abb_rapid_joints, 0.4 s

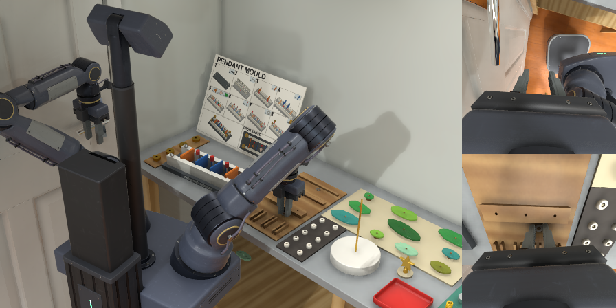R joints 24 34 31 114 -52 50 47, 412 -209 12, 0 0 -100, -9 -100 0, 15. L joints -21 -37 -21 125 -32 91 -1, 182 341 214, 0 0 -100, -9 -100 0, 40. Torso joints 476. Camera -1077 -991 1236, 71 47 -52, 55 -84 0
T_ROB_R: MoveAbsJ [24.0,34.3,31.1,114.4,-51.8,49.9,47.2], vmax, fine, tool0;
T_ROB_R: g_MoveTo 14.9;
T_ROB_L: MoveAbsJ [-21.0,-37.0,-20.6,125.2,-32.3,91.3,-0.9], vmax, fine, tool0;
T_ROB_L: g_MoveTo 39.8;
Set_torso [475.8];

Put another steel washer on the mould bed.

T_ROB_R: MoveAbsJ [24.6,31.8,33.2,114.1,-49.0,52.4,45.4], vmax, fine, tool0;
T_ROB_R: g_MoveTo 0.1;
T_ROB_L: MoveAbsJ [-21.0,-37.0,-20.6,125.2,-32.2,91.4,-0.9], vmax, fine, tool0;
T_ROB_L: g_MoveTo 40.4;
